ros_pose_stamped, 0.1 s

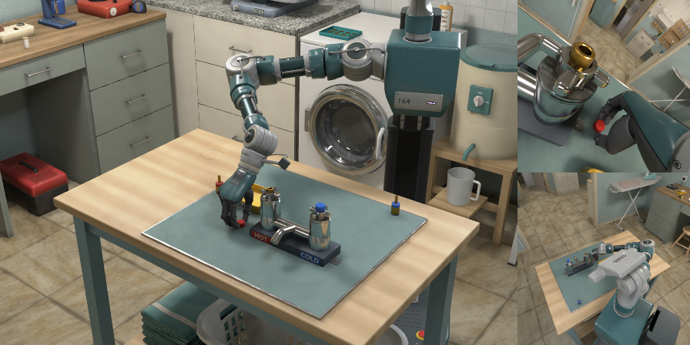R 508 -408 22, 0 0 -100, 88 -48 0, 22, tips 14 25 124, 23 63 125, 6 61 124, -10 42 57, -22 41 51. Base. Camera 2014 59 1001, -85 -23 -47, -26 97 -1
pose: {position: {x: 0.5081, y: -0.4080, z: 0.0222}, orientation: {x: -0.859, y: -0.512, z: -0.001, w: 0.002}}
gripper: {position: 0.0220}
thumb: {thumb_x: 0.0143, thumb_y: 0.0251, thumb_z: 0.1238}
index: {index_x: 0.0234, index_y: 0.0634, index_z: 0.1249}
middle: {middle_x: 0.0055, middle_y: 0.0608, middle_z: 0.1245}
ring: {ring_x: -0.0098, ring_y: 0.0423, ring_z: 0.0566}
little: {little_x: -0.0223, little_y: 0.0413, little_z: 0.0514}
base: {forward: 0.0000, left: 0.0000, turn_left: 0.000}

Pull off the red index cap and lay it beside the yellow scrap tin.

pose: {position: {x: 0.5077, y: -0.4074, z: 0.0203}, orientation: {x: -0.858, y: -0.513, z: 0.000, w: 0.003}}
gripper: {position: 0.0386}
thumb: {thumb_x: 0.0153, thumb_y: 0.0171, thumb_z: 0.1238}
index: {index_x: 0.0234, index_y: 0.0744, index_z: 0.1249}
middle: {middle_x: 0.0053, middle_y: 0.0689, middle_z: 0.1245}
ring: {ring_x: -0.0098, ring_y: 0.0416, ring_z: 0.0604}
little: {little_x: -0.0223, little_y: 0.0403, little_z: 0.0554}
